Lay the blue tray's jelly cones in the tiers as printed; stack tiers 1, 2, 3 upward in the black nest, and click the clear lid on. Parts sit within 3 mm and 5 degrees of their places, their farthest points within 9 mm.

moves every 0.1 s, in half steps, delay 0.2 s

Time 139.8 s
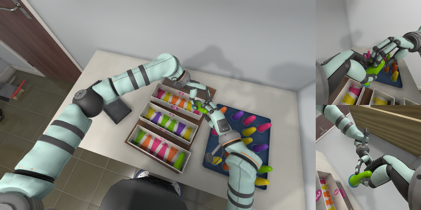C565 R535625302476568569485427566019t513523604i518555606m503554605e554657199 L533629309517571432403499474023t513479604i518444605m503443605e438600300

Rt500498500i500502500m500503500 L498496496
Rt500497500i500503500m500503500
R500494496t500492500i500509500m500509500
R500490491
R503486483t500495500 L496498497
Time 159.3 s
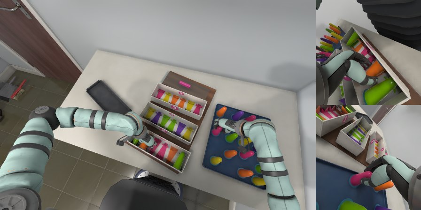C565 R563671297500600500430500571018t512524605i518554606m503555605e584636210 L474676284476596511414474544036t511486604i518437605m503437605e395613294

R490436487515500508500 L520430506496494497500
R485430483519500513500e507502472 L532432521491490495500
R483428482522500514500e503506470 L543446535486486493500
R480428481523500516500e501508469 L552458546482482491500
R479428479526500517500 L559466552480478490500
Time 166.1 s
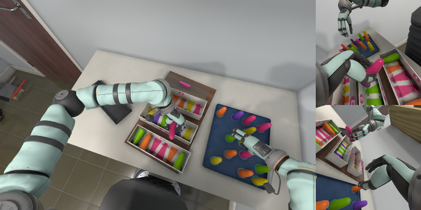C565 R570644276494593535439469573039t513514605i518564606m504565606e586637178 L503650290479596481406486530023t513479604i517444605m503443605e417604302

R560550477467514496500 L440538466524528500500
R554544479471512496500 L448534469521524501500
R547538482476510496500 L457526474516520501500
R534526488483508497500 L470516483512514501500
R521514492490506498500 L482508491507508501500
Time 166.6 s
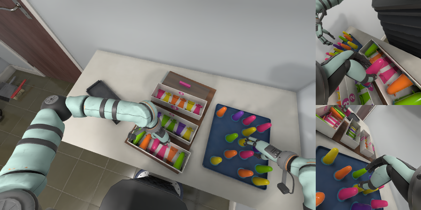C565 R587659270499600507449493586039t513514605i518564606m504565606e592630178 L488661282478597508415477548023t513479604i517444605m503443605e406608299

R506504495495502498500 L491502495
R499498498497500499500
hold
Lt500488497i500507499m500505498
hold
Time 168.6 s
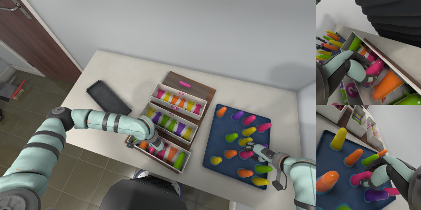C565 R591673268500600500451500587025t513521605i518558605m504559605e588635179 L485679280479596516419474552023t512480604i518444605m503443605e405618294

R497498499t500506500i500495500m500494500
Rt500501500i500499500m500494500
Rt500505498i500497499m500499499
R499498498t501510497i500494498m500498498
Rt501512496
hold
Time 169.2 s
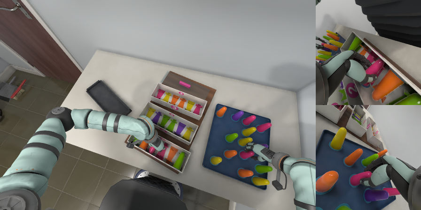C565 R591673268500600500451500587018t513524605i518554605m504555605e588635179 L485679280479597516419474552023t512480604i518444605m503443605e405618294

Rt501509498
Rm500497499
hold
hold
hold
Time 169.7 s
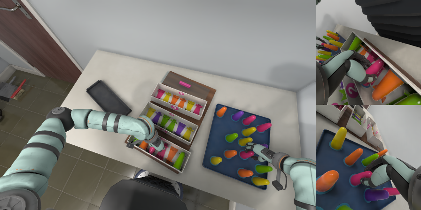C565 R591673268500600500451500587018t513525605i518554605m504555605e588635179 L485679280479597516419474552023t512480604i518444605m503443605e405618294

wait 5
Lt498508500i500497500m500497500
Lt498509500i499497500m500497499
Lt498510500
Li499497500m500496500
Lt499500500i500496500m500495501
Li501496500m500496501
Lt500497500i501497500m500498501
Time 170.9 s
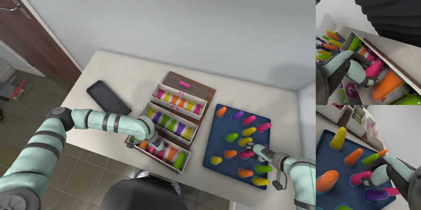C565 R591673268500600500451500587018t513525605i518554605m504555605e588635179 L485679280479596516419474552037t510490604i517441605m503439604e405618294

hold
hold
R497488499 L501490497
R497476499 L503476496
R497456499 L504454494
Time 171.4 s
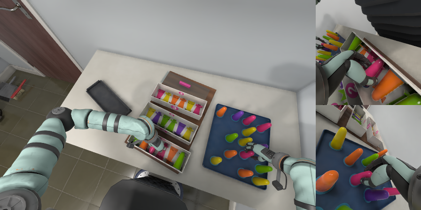C565 R591672268500600500451500587018t513525605i518554605m504555605e588635179 L485678280479596516419474552037t510487604i518437605m503436605e406618295

R497436499 L507438492501500497500
R497422499 L515434491506500493500
R494418501498500501500e528460509 L524438491507500488500
R478426510494500505500e528462527 L535452490511502482500
R460438523487500510500e527462545 L543466489516502477500
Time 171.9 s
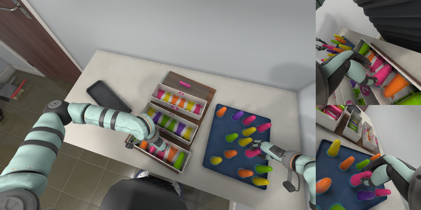C565 R591656268500600499452501587018t513525605i518554605m504555605e595626179 L490664279484597519418476552037t510487604i518437605m503436605e408611298

R440456537480500514500e522464567 L550474488518500472500
R426470545475500516500e513472584 L551480487519500469500
R416478552472500520500e502480598 L551484487521502470500
R411480555471500522500e491486604 L553484486521502470500
R411482555470500521500e481490606 L553482486521502468500
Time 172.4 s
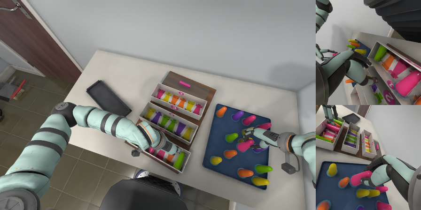C565 R574645278487597479451512586018t513525605i518554605m504555605e600617198 L504657276508593536414489550037t510487604i518437605m503436605e413617296

R409484556470500521500 L553482486521502468500
R408484554470500521500 L553484486521500468500
R410484553470502521500 L553486486521500470500
R414486551472502520500 L550486485520502471500
R418486547475500518500 L547488487519502474500
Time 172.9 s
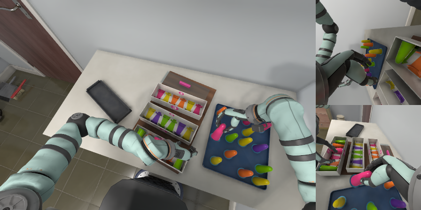C565 R549641293469582452447527580018t513525605i518554605m504555605e592613226 L521653273533579552413504549037t510487604i518437605m503436605e420629289

R437488536481500516500 L537490489515502480500
R458492524487502510500 L523492492510500484500
R476494511494502505500 L513494494507500490500
R488496503
L501498497
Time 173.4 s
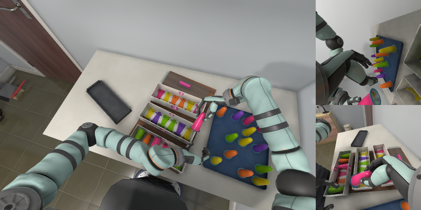C565 R534639302459568439444534575018t513525605i518554605m504555605e582611241 L530650272546565560415513551037t510487604i518437605m503436605e424636284

hold
hold
hold
R497496488499500498500 L497488504500498500500t503499500i500498500m500499500
R498496477498500492500 L496478511501494502500
R500498462498500486500 L498468523503488505500
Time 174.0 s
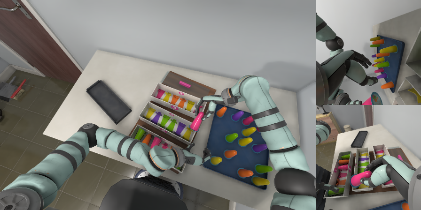C565 R534639302459568439444534575018t513525605i518554605m504555605e582611240 L531650272546565560415513551037t510487604i518437605m503436605e424635284

R499498452498502481500e523498474 L502464532502484508500
R499498454498502481500e518498478 L505472535501484506500
R497498466498500486500 L504484533502488504500
R497498479497500493500 L504494527501494502500
R498496490498500496500 L503502516
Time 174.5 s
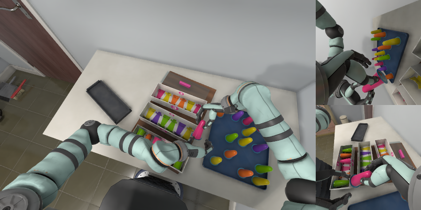C565 R534639291469572438450543575018t513525605i518554605m504555605e588610234 L531643280535567566409508541038t513486604i518435605m503435606e429632286

L501502506
L498498501
hold
hold
L499498498t500497500i500503500m500503500
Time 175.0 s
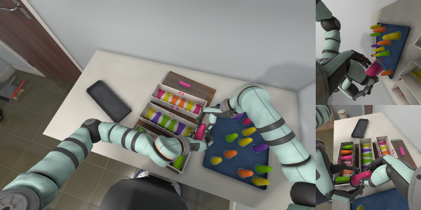C565 R534639290471573438451545575018t513525605i518554605m504555605e589610233 L532644283534567566408507539038t513486604i518435605m503435606e429631287

L500498500t500495500i500505500m500506500
Li500505500
Lt500496500i500506500m500506500
Lt500496500i500506500m500505500
Lt500496500
Rt501506498i500496499m500498499 Lt500498499i500502499m500501499
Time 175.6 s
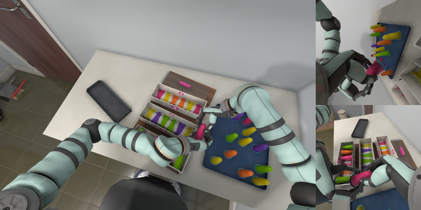C565 R534639290471572438451545575018t513525605i518554605m504555605e588610234 L532644283534567566408507539027t513481604i518441606m503442606e429631287

Rt500502500i500499500m500499500 Lt500494499i500504499m501502499
Rt500499500i500501500m500501500 L497496499t501489497i500507498m501504498
Rt500499500i500501500 Lt501488497
Rt500498500i500502500m500502500 Lt501488497i499508498m500505498
Rt500498500i500502500m500503500
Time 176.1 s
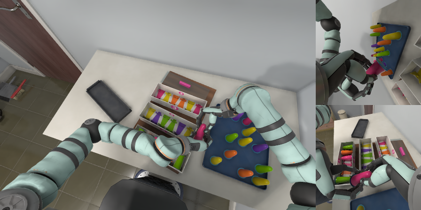C565 R534639290471572438451545575020t513523605i519556606m503556605e588610234 L532644283534567566408507539024t513480604i518443605m504444605e429631287

R497494499t500494500i500505500m500506500 Li499509498
R499492503t500492500i499508500m500508500
R503486507m500505500
R508476516m500503500 L495498498499498503500
R513468523 L492500497497498504500
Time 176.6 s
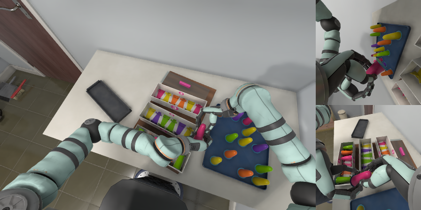C565 R535638290471572438451545575033t513517605i518562606m503563605e588609234 L532644283534567566408507539023t513479604i517444605m504444605e429631287

R524472513506496499500 L481504493493500508500
R534482497513492499500 L470510492486500513500
R545502473518488496500 L459514488481500520500
R554520450524486495500 L451518485476500524500
R560532434528482494500 L449520484474500525500
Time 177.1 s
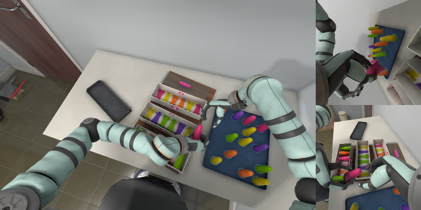C565 R542633293474576441449541576038t513514605i518565606m503565605e591606232 L527646282528574561408503538023t513479604i517444605m504444605e427630288

R563540426530480493500e531542402 L448522487473498528500
R565542426531480495500e523544394 L446524488473498528500
R564544424531480495500e515538389 L446524488473498528500
R564544424530480493500e507534387 L446522488472500529500
R562544425530480493500e496534387 L445524486471500527500
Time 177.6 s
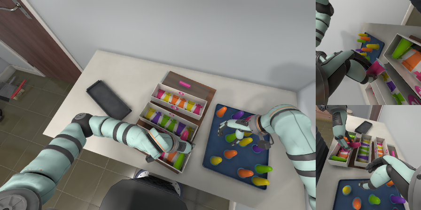C565 R560644275486592462437522575038t513514605i518565606m503565605e599616203 L512654278506591541408489539023t513479604i517444605m504444605e421625292

R561546423530480493500e485536388 L446526488472498526500
R562544425530482493500e474534393 L448522489475498527500
R556540432526484494500e468532409 L457518489480500523500
R547534440522484494500e467526429 L470514492485500516500
R533524458515488495500 L480508496491498509500
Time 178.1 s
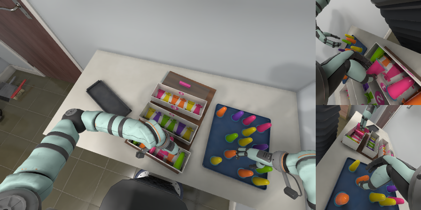C565 R578657256497599489426505567038t513514605i518565606m503565605e594625173 L498661274483597518412477542023t513479604i517444606m504444605e415621294

R518514476508494498500 L490502498495500504500
R507506490504498498500
R501500497 Lm500503500
R499498498500500500500
hold
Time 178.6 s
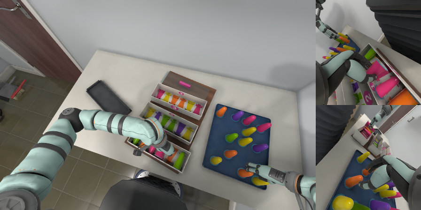C565 R585662248500600500421500561038t513514605i518565606m503565605e590628166 L494663273477597512414474544023t513479604i517444606m503444605e415620294

hold
R496504497t500504500i500496500m500497500 L496504500498498501500
R497516499t500506500i500494500m500495500 L496516500496498502500
R497528499i500494500m500495500 L497532499496500502500
R497536499t500503500i500498500m500499500 L497546499496500502500
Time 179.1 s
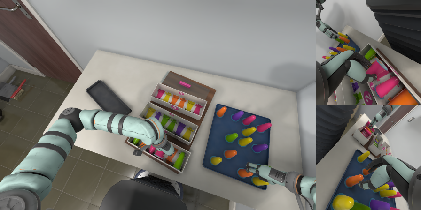C565 R585664248500600500421500561035t513516605i518563606m503563605e589629166 L494664273476597511414474543023t513479604i517444606m503444606e414621294

R497532499t500507499i500496499m500498500 L497550499
R497522499t500501500i500499500m500498500 L497546499
R497510499 L497532499
R497504499 L497518499
L499508498500500500500
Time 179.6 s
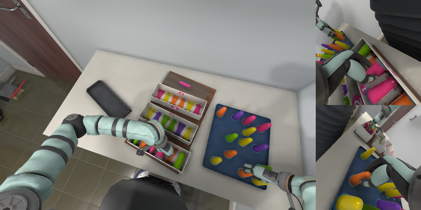C565 R585672248499600500421500561023t513522604i518558605m503559605e586633166 L494676273475596508414474544023t513479604i517444606m503444606e414628289

hold
L498500501
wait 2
R497496499
hold
Lt498507500i500497500m500497500
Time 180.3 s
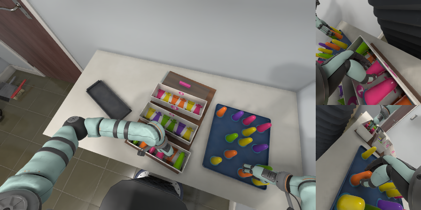C565 R585673248500600500421500561025t513521605i518558606m503558605e586633167 L494678273475596508414474544023t513479604i517444606m503444606e414629289

Lt498509500i499497500
Lt498509500
Lt499505500i499497500m500496500
Lt499499500i500496500m500496500
Li501496500m500496500
hold
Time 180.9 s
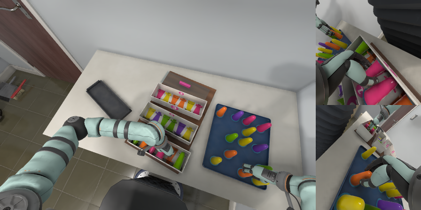C565 R585673248500600500421500561025t513521605i518558606m503558605e586633166 L494679273475596508414474544036t511488604i516439606m503439606e414629289

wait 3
R497498499t500505500i500494500m500495500
hold
R497498499t500505500i500494500m500495500
Rt500503499i500497499m500499499
Rt500508498i500495498m500498499
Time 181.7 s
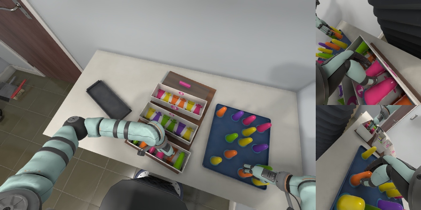C565 R585673248500600500421500561019t513523605i518554606m503555606e586633166 L494678273475596508414474544036t511485604i517437606m503437606e414629289

Rt501512496i500493497m500497498
Rt502514496i499492498
Rt502513496
Ri499492498m500496499
Rt501512497
Ri500493498
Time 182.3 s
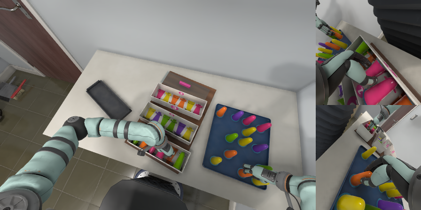C565 R585673248500600500421500561017t513525604i517554606m503555605e586633166 L494678273475596508414474544036t511485604i517437606m503437606e414629289

hold
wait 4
R497490499 L499490498
R496480500 L503476496
R491462504504500503500e507494501 L505454497
R483446510507500506500e507494501 L507438501
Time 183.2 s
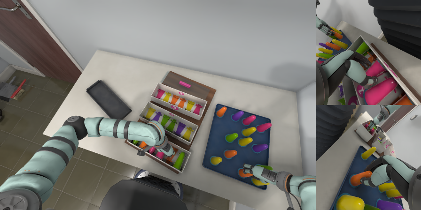C565 R585671248500600500421500561017t513525605i518554606m503555605e587633166 L495676273475596508414474544036t511485604i517437606m503437606e415628290

R471434518513500509500 L511432510496494497500
R460428523518500514500 L518434525490490493500e508472516
R454428528521500517500 L525446539487486491500e506484508
R451428532523500516500 L530460550483480488500
R451426532523500516500 L533468557482478486500
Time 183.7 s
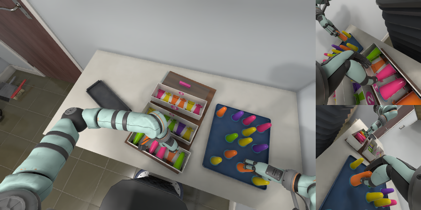C565 R576654254490599513422484560017t513525605i518554606m503555605e588632167 L500660278479598501410480539036t511485604i517437606m503437606e417620295

R449428533524500518500 L536472563482476486500
R449428533525500519500e489524529 L536474563482476486500
R449428533524500518500e487526535 L536474563482476484500
R449428533524498518500 L536476563482476484500
R449428533524498518500 L536476563482476484500
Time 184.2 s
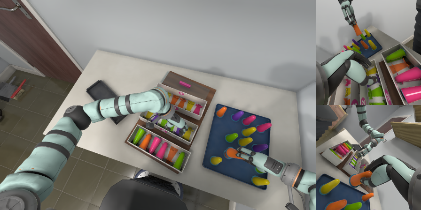C565 R562635264475591534427459554017t513525605i518554606m503555605e587636174 L511653295493598480402498520036t511485604i517437606m503437606e421619296

R448430531524500518500 L535476561482476486500
R448430531524500518500 L535476561482474486500
R450432530524500518500e479524554 L534476559482476486500
R454438528521500517500e474524554 L533478551482478486500
R464450521517500512500 L525482539489482490500
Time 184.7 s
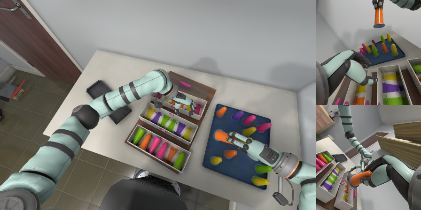C565 R548615274461576552435437542017t513525605i518554606m503555605e583641186 L522646312512592462401512497036t511485604i517437606m503437606e429617296

R475466514512500507500 L515488526495488494500
R486480507 L506492513496494495500
R492490502504500503500 L503494505
R496494500
hold
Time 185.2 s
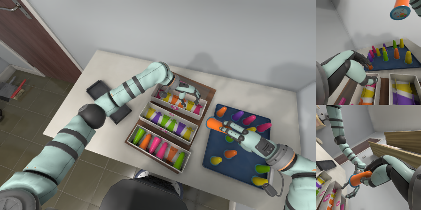C565 R543607278456568559439429536017t513525605i518554606m503555605e580643193 L527644318521588457402517486036t511485604i517437606m503437606e434616295

hold
R495506504501502497500 L501488493498498501500t502501501i500499500m500498500
R491516513504506494500 L505476487493498503500
R484532527509512491500 L510458475485498505500
R479550541512516488500 L517444466479496508500t501500500
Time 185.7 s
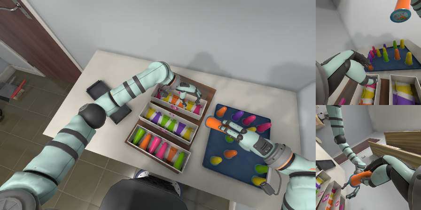C565 R542609280458567561439429536017t513525605i518554606m503555605e578645194 L528642317521587455402516485038t512486605i517436606m503436606e435615296

R476560549513518485500e427544514 L522438457477494508500
R476558549513518485500e421542515 L524444451477494507500
R480544538509514487500e438528509 L519466456480496505500
R486528522505510491500e459516506 L514484463488498503500
R492514511503504496500 L508496474495500503500
